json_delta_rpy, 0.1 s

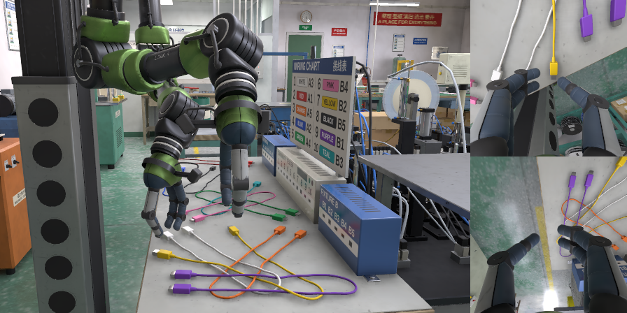R 261 -482 192, 0 0 -100, 0 100 0, 28, tips 0 -23 145, 12 22 146, -12 22 146. L 144 -257 65, 2 0 -100, -58 -82 -1, 27, tips 0 22 146, 12 -21 146, -12 -22 146. Base. Camera 194 -1038 383, 11 97 -22, 99 -12 0

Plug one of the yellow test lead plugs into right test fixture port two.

{"left": {"position": {"x": 2.5, "y": 16.3, "z": 2.8}, "rotation": {"roll": 0.0, "pitch": -0.9, "yaw": -8.5}}}
